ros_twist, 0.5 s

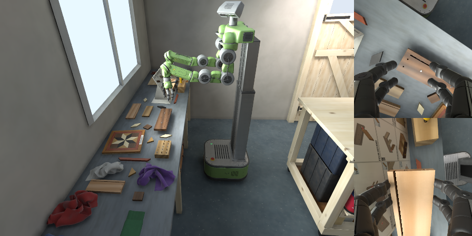R 548 -145 1000, -4 -10 -99, -99 15 2, 73, tips 19 -46 147, 18 42 146, -18 43 146, -18 -46 146. L 542 200 987, -1 0 -100, -47 88 1, 60, tips 18 38 146, 18 -38 147, -18 -38 147, -18 38 147. Base. Camera 284 1769 1729, 11 -85 -51, -99 -10 -5

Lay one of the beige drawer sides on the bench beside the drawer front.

right_twist: {linear: {x: -0.083, y: 0.243, z: -0.123}, angular: {x: 0.18, y: -0.05, z: 0.13}}
right_gripper: {position: 0.058}
right_thumb: {thumb_x: 0.000, thumb_y: 0.000, thumb_z: 0.000}
right_index: {index_x: 0.000, index_y: 0.000, index_z: 0.000}
right_middle: {middle_x: 0.000, middle_y: 0.000, middle_z: 0.000}
right_ring: {ring_x: 0.000, ring_y: 0.000, ring_z: 0.000}
left_twist: {linear: {x: 0.000, y: 0.000, z: 0.000}, angular: {x: 0.00, y: 0.00, z: 0.00}}
left_gripper: {position: 0.060}
left_thumb: {thumb_x: 0.000, thumb_y: 0.000, thumb_z: 0.000}
left_index: {index_x: 0.000, index_y: 0.000, index_z: 0.000}
left_middle: {middle_x: 0.000, middle_y: 0.000, middle_z: 0.000}
left_ring: {ring_x: 0.000, ring_y: 0.000, ring_z: 0.000}
cmd_vel: {linear: {x: 0.000, y: 0.000}, angular: {z: 0.000}}
